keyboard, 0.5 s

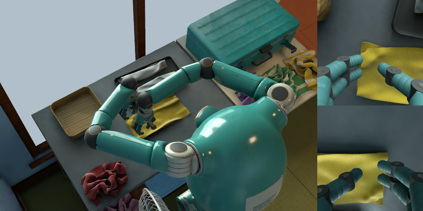R -32 1614 865, -3 100 -2, -80 -4 -60, 22, tips 0 -20 145, 12 19 147, -12 18 147. L -102 1613 945, -3 100 -2, 80 4 60, 22, tips 0 20 146, 12 -18 147, -12 -19 147. Base. Camera 2466, 2 85 52, 100 -2 0

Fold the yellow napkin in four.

R> a11 f5 s8 e5 L> f4 s2 e4 x1
